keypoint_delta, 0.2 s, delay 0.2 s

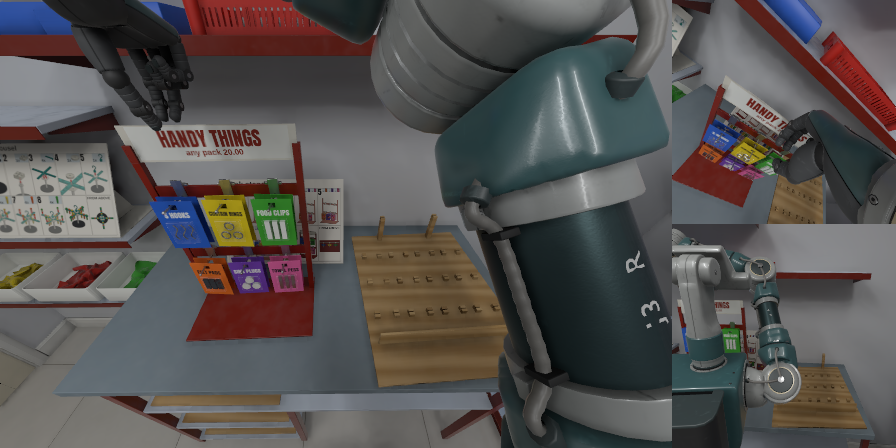R -240 74 329, 1 100 7, -2 -7 100, 18, tips 15 31 124, 24 64 125, 6 64 126, -10 40 66, -21 39 60. Base. Camera 626, 0 62 78, 100 0 0

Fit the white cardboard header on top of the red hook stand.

done
